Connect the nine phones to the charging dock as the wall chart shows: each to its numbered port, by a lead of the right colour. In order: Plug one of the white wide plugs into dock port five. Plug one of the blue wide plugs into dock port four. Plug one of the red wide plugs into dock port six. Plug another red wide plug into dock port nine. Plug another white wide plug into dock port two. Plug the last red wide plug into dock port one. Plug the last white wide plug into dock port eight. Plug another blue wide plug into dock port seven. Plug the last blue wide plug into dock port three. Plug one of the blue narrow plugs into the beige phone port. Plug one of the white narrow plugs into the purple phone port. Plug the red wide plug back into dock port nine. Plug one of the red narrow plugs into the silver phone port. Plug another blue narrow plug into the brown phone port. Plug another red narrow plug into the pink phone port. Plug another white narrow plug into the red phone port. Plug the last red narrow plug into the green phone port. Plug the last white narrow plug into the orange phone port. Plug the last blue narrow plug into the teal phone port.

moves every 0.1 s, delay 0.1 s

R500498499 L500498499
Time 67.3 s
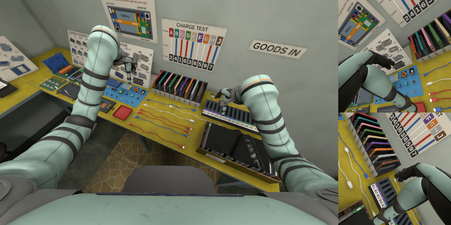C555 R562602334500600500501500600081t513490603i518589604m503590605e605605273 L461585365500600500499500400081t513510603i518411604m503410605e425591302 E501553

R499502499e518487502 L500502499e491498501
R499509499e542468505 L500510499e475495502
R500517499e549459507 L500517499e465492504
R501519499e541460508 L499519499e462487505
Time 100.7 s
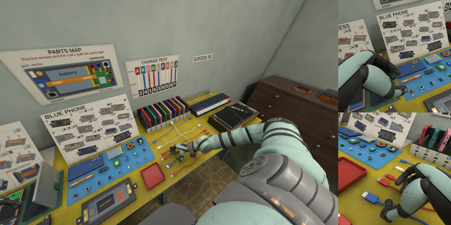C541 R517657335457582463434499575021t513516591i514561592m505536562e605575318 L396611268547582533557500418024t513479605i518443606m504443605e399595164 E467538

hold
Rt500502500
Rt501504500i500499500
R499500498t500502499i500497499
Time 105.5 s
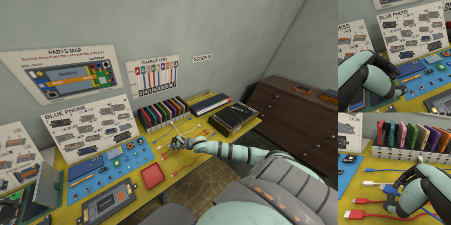C541 R513653352441580492486500599005t515526590i515550592m505538553e606600299 L396611268547582533557500418024t513479605i518443606m504443605e399595164 E467538

R500502523501518501500i504483489
R499502523501518500500e476525492
R499502524501519500500e474523494
R499502524501518501500
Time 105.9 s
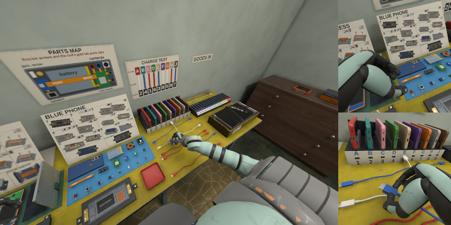C541 R513655365441580511516499599005t516526591i515550592m505538553e594613294 L396611268547582533557500418024t513479605i518443606m504443605e399595164 E467538

R499502523501518501500
R498502523501518500500
R498502523501518500500
R497501523502518500500
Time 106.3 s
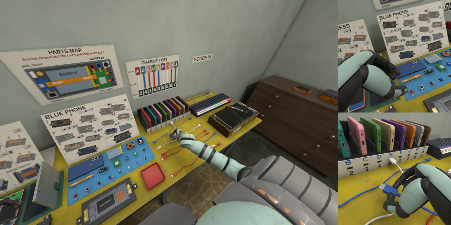C541 R513656376445579527542499591005t516526591i515550592m505538553e581621293 L396611268547582533557500418024t513479605i518443606m504443605e399595164 E467538

R496501523502518500500
R495502523501518500500e463507509
R495503523501518500500
R493504523501515500500
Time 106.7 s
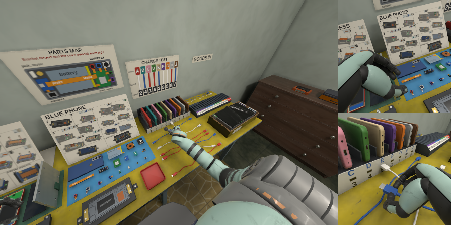C540 R512658385453578540563498578005t516526591i515550592m505538553e569624295 L396611268547582533557500418024t513479605i518443606m504443605e400595164 E467538

R491504521501512500500
R491503516501507500500
R493502512
Rt501516491i504485490
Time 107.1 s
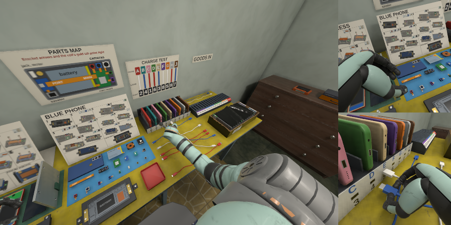C541 R509660395461578549576497565005t516526591i515550592m505538553e556624300 L397611268547582533557500418024t513479605i518443606m504443605e400595163 E467538

R500499501t500512494i503488493m500501499
Rt500508496i502492495
Rt499508496
hold
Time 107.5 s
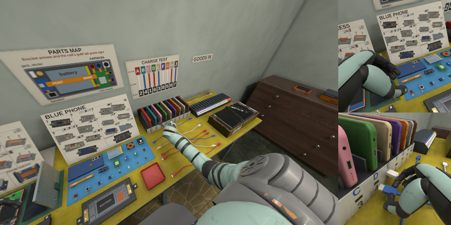C541 R508661396461578549576497565005t515526590i518550592m505538552e554623301 L397611268547582533557500418024t513479605i518443606m504443605e400595163 E467538

Rt501508497
hold
hold
hold
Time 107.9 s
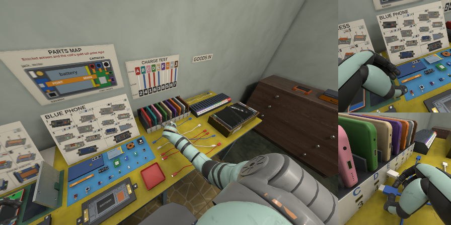C541 R508661396461578549576497565006t514526590i516550592m505539552e554623301 L397611268547582533557500418024t513479605i518443606m504443605e400595164 E467538

hold
hold
R499499504501504502500
R497500508503508504500
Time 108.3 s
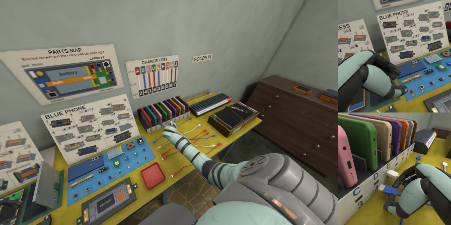C541 R508661397461577550577498564006t515526590i516550592m505539552e553623302 L397611268547582533557500418024t513479605i518443606m504443605e400595164 E467538

hold
R499499501501502501500
R500499501
R500499502
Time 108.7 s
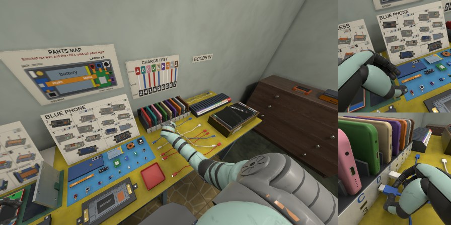C541 R507661399462575554581498559006t515526590i516550592m505539552e550622302 L397611268547582533557500418024t513479605i518443606m504443605e400595163 E467538

R500500502
R501501502
R502501502t501510496i501490495m500499501
R503500503t502512494i502489493
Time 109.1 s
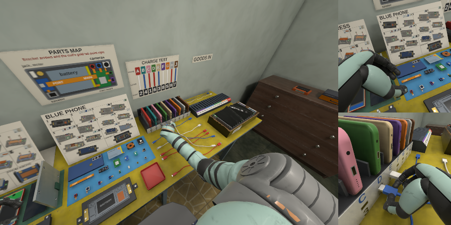C540 R507661400462575554581498559006t515526591i516550591m505539552e550622304 L397611268547582533557500418024t513479605i518443606m504443605e400595164 E467538

R503500503499501499500t502514493i502487492
R503499504498502499500t502516491i502487491
R501498504495506497500t502518490i500485490
R499497501493511496500t503519490
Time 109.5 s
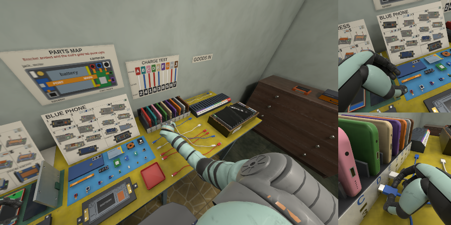C540 R508661400465577554582498557005t514525590i518549591m505538553e549622304 L397611268547582533557500418024t513479605i518443606m504443605e400595164 E467538

R497497500493512496500t504519490
R497496500493509496500i502484489
R498497500497503498500
R499498501501499501500e504499503
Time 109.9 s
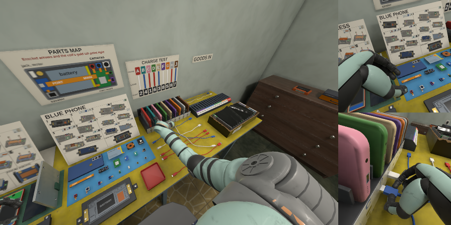C541 R507660399477583550589497545005t514526591i516550592m505538553e539619306 L397611268547582533557500418024t513479605i518443606m504443605e400595164 E467538

R500498501502498501500
hold
R500499501
hold
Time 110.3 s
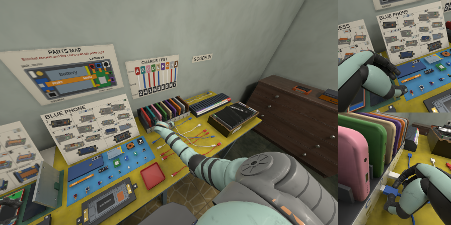C541 R506660400476582551589497546005t514526591i516550592m505538553e540619306 L396611268547582533557500418024t513479605i518443606m504443605e399595164 E467538

Rt505521487i504481486
Rt506526483i505478481
hold
R500498503500503500500t506528481i506476480
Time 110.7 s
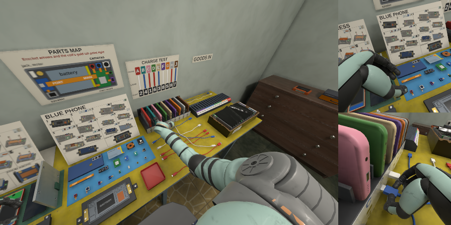C540 R506660400476582551589497546005t514526591i515550592m505538553e540619306 L397611268547582533557500418024t513479605i518443606m504443605e400595164 E467538

R499498504500506500500
R498498505500506501500
R497498506500506501500
R497498507
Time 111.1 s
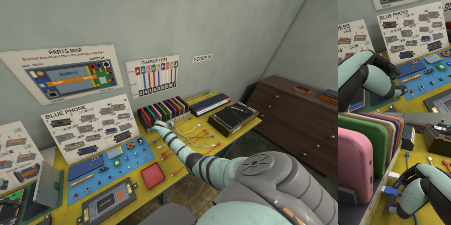C540 R506660401480582553592498539005t512526590i515550593m505538553e536617308 L396611268547582533557500418024t513479605i518443606m504443605e399595164 E467538

R497498507
R498499506
hold
hold
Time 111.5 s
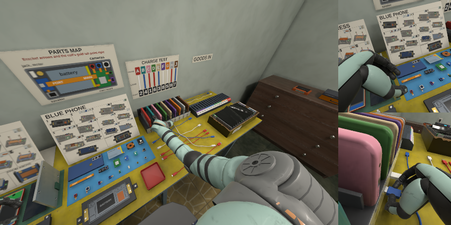C540 R505660402480582553592498538005t513526591i515550593m505538553e535616309 L397611268547582533557500418024t513479605i518443606m504443605e400595164 E467538

hold
hold
hold
hold
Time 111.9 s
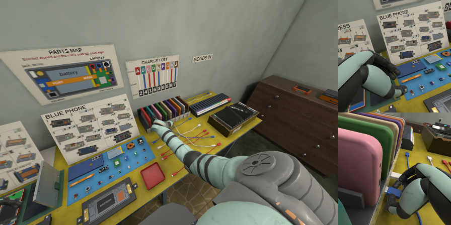C540 R505660402480582553592498538005t513526591i515550593m505538553e535616309 L397611268547582533557500418024t513479605i518443606m504443605e400595164 E467538

hold
hold
R499498504501500500500
R499498505502499500500
R498498506503499500500
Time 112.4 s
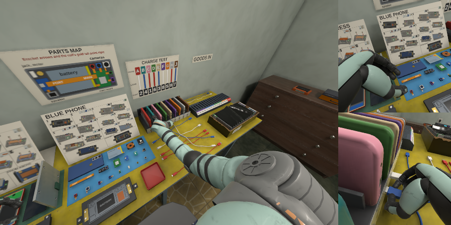C540 R505660402480582554592497539005t513527591i515550593m505538553e535616309 L397611268547582533557500418024t513479605i518443606m504443605e400595164 E467538

R498498506503499500500
hold
Rt508526483i507475478
hold
hold
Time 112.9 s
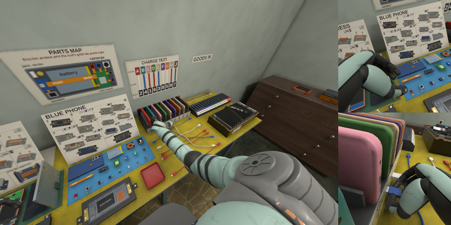C540 R505660402480580556592496539004t513527590i515550593m505538553e535617310 L396611268547582533557500418024t513479605i518443606m504443605e399595164 E467538

R500498503t504514493i503485491
R500498501500500500500t499500500i500499500
R500498500t500499500i500501500
R501499499499499500500t500498500i499502500
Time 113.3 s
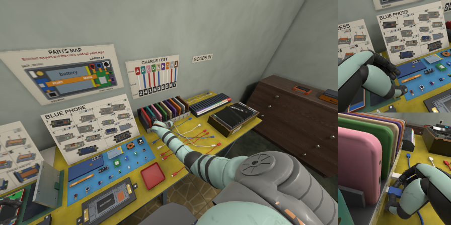C541 R505660402480580556592496539005t512527590i515551593m505538553e536617308 L397611268547582533557500418024t513479605i518443606m504443605e399595164 E467538

R507499491497494501500t501497500i500502500
R512498483496490503500t500497500i500502500
R509497486498492502500t500496500i500503499
Rt501499500i500503499m500499503
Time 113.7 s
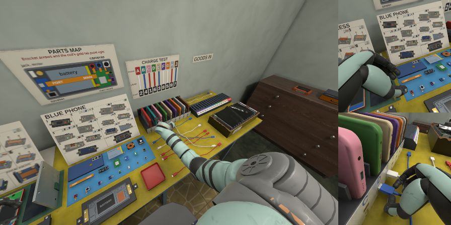C541 R508660397472582550587500549010t512523590i515554593m505538553e543622303 L397611268547582533557500418024t513479605i518443606m504443605e400595163 E467538

Ri500502499m500500505
Rt502502500i500500499m500500506
R501499500m500500505
Rm500500504
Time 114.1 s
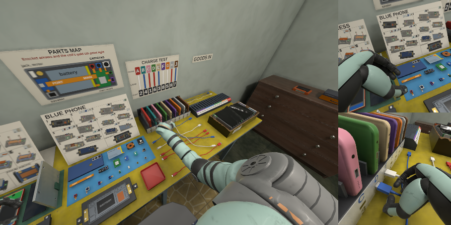C541 R508660396472582550587500549010t514523590i515555592m505537559e543622302 L397611268547582533557500418024t513479605i518443606m504443605e400595163 E467538

R502499499t501504501i501495500m500500504
R501500499
R501501500i500495500
Rt500502500i500496500
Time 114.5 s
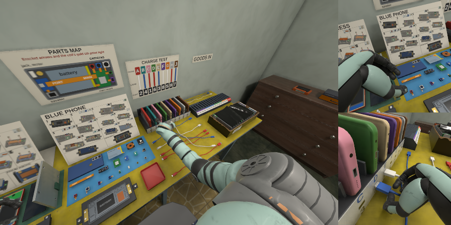C541 R508660396472582550587500549005t515527591i515551592m505537562e543622303 L397611268547582533557500418024t513479605i518443606m504443605e400595164 E467538

R500499500500501500500t500502500
R499498501500502500500t499498499i500499499
R499498502500502501500t501508495i502490494m500500498
R499498502500503500500t502517489i504482487m500500497
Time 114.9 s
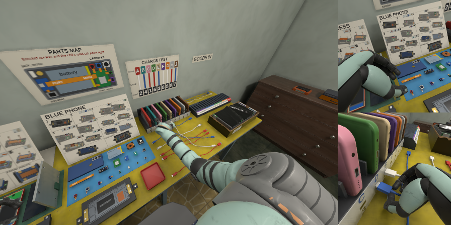C541 R507661397473582551588500547004t514526591i515550592m505537563e542621303 L397611268547582533557500418024t513479605i518443606m504443605e400595164 E467538

R498497503500503500500t504521487i505480485
R497497504500502500500t504523485i505478483m500500497
R497498504500502500500t504522486i505479484m500500497
R496498506t504521486
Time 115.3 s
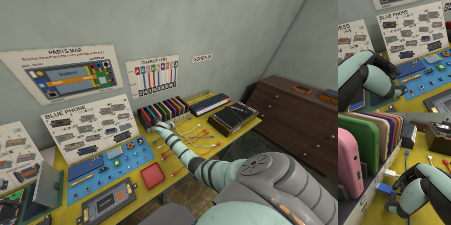C540 R507660398475582551590500544004t513527590i515550592m505537559e539621305 L396611268547582533557500418024t513479605i518443606m504443605e399595164 E467538

Rt505519487i505480485m500500497
Rt504518489i504481486
Rt504516490i504482487m500500498
Rt504515491i504483488m500500498
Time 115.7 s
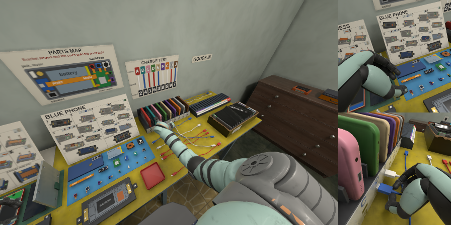C540 R507660398476582552590500543004t513528590i515550592m505537555e538620305 L396611268547582533557500418024t513479605i518443606m504443605e399595164 E467538

Ri504483489m500500498
R495498505t504514492i504484489m500500498
R494498506500501501500i504484490m500501498
R495498506500502500500
Ri504483489
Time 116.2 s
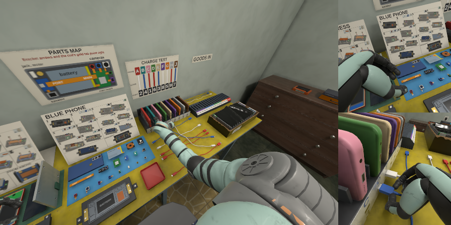C540 R506660399476582552591500542005t512527590i515551592m505538553e537619306 L396611268547582533557500418024t513479605i518443606m504443605e399595164 E467538

Rt504516491i504482488
Rt503517491
Rt503518490i504481487
Rt502509496i502489494
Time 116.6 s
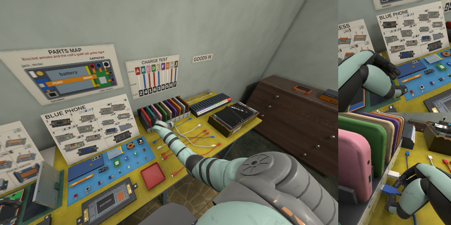C540 R506660399477582552591500541005t513527590i515551592m505538552e537619306 L397611268547582533557500418024t513479605i518443606m504443605e399595164 E467538

R501499500t500499500i500499500
Ri500501500
Rt500498500i500502500
R503498497500498501500t500498500i500503500
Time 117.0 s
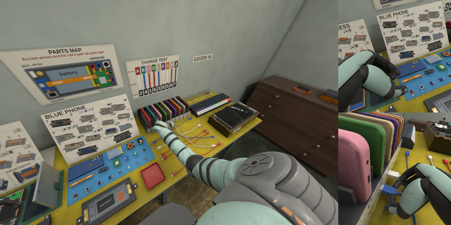C541 R506660399477582552591500541007t513526590i515552593m505538552e538619306 L397611268547582533557500418024t513479605i518443606m504443605e400595164 E467538

R508498492500493501500t500497500i500503500
R509498492500492500500
R505499495t501500500i500502499m500499504
Rm500498506
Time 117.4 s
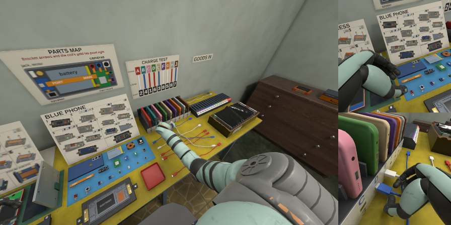C541 R508660397472582550587500548011t513523590i515555593m505538552e543622302 L397611268547582533557500418024t513479605i518443606m504443605e400595163 E467538

R500499500i499500499m500499507
Rt501500501m500500506
Ri500499500
Rt501502501i501497500m500500503
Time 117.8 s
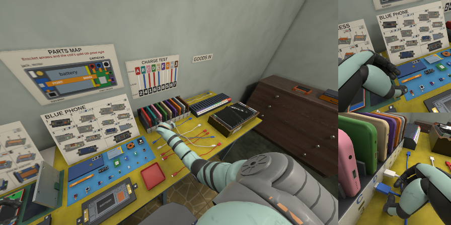C541 R508660396472582550587500549010t514524590i514555592m505537560e543622302 L397611268547582533557500418024t513479605i518443606m504443605e400595163 E467538

R501499499t501505500i501495500
R500500499i500495500
Rt500503500i500495500
hold
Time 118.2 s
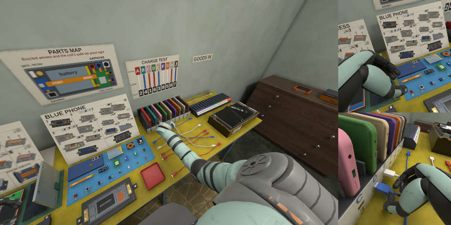C541 R508660396472582550587500549004t515527591i515551592m505537562e543622302 L397611268547582533557500418024t513479605i518443606m504443605e400595164 E467538

R500498500500501501500t499501500
R499498501500502501500t500502500
R499498502500503500500t500501500
R498498503500503500500t501503498i501495498m500500499
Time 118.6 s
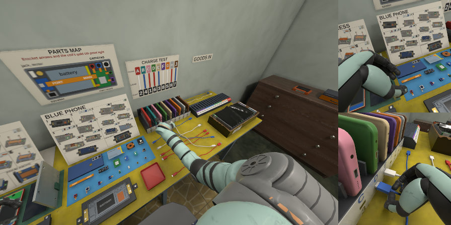C541 R507660396472582550588501547001t515529591i515548592m506536562e542622302 L397611268547582533557500418024t513479605i518443606m504443605e400595164 E467538

R497498504500502500500t501508495i502490495m500500497
R496498504500502500500t502511493i503486493
R495498505500503500500i503487493m500500497
R495498506t501510494m500500497
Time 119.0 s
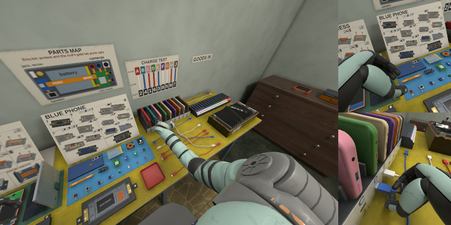C540 R507660398475582551590500543000t515529590i515548591m506537560e538620304 L396611268547582533557500418024t513479605i518443606m504443605e399595164 E467538

R494498507t501510495i502488494
R494499508501500501500t501509495i502489494m500500497
Ri502489495
Rt501509495i500490495m500500497
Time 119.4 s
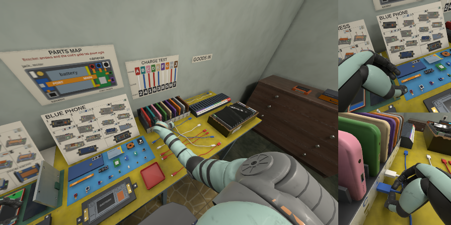C540 R506660398476582552591500541001t515529590i518548591m506537557e537620305 L396611268547582533557500418024t513479605i518443606m504443605e399595165 E467538

Rt501510495
Rm500500498
Li500499500
Lt500504501i500495501m500503498
Ri499491496m500501499 Lt500513502i499485502m500514488
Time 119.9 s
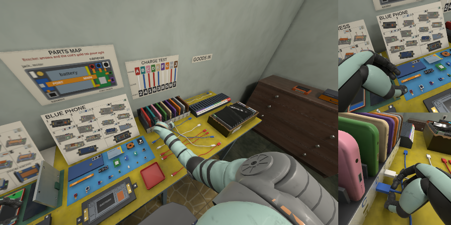C540 R506660398476582552591501541001t514528590i518547591m506537554e537620305 L396611268547582533557500418024t513479605i518442606m504443605e399595165 E467538

Lt500524500i497475500m501521472
R495498506 Lt500527498i495474497m501516467
R495499505499500500500 Lt500521497m501507470
Lm501502485
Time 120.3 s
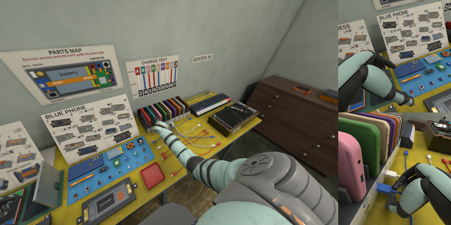C540 R506660399476582552591500541001t513529590i516547591m506538553e537620305 L396611268547582533557500418055t513506605i513414605m505463571e399595165 E467538

hold
Lm500500497
R496499505
R499499503t502505497i501495498m500500502e503499503
R501498501t501498499i499504500m500499506e505500501 Lm500500499
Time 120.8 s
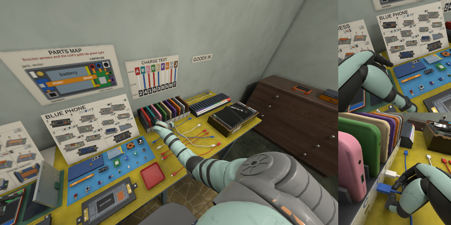C540 R506660399476582552591501541001t513529590i516547591m506538553e537620305 L396611268547582533557500418061t513511603i513411604m505463563e399595165 E467538

R501499500t501493500i499510501
R501497499t500492501i498511501
R504487493t500494501i499511501m500500502
R507477487i499505500m500500504
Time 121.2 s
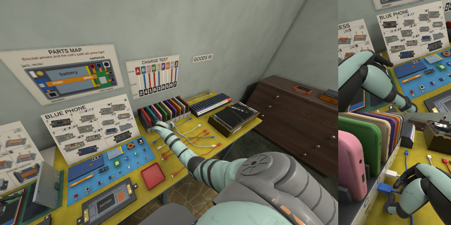C541 R507660398476582552591501541009t514524590i515554591m506537558e539620304 L397611268547582533557500418061t513511603i513411604m505463562e400595163 E467538

R508473484500494500500i500501500
R507472486501488500500e525509490
R506473488501484500500e531506495
R505475490500482500500i500499500
